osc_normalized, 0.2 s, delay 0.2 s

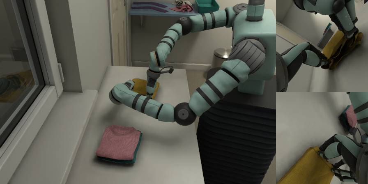R 443 178 843, 21 -37 -90, 0 93 -38, 0, tips 12 37 102, 16 43 105, 4 45 104. L 545 178 844, 17 -49 -86, 2 87 -49, 0, tips 12 -31 105, 18 -42 105, 2 -39 105. Base. Camera 200 1105 1542, 25 -78 -58, -95 -32 1

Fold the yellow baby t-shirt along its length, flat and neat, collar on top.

[-0.002, 0.025, -0.009, -0.039, -0.007, 0.000, 1.00, 0.000, 0.000, 0.000, 0.000, 0.000, 0.000, 0.000, 0.000, 0.000, 0.001, 0.024, -0.008, -0.033, 0.003, 0.000, 1.00, 0.000, 0.000, 0.000, 0.000, 0.000, 0.000, 0.000, 0.000, 0.000, 0.000, 0.000, 0.000]
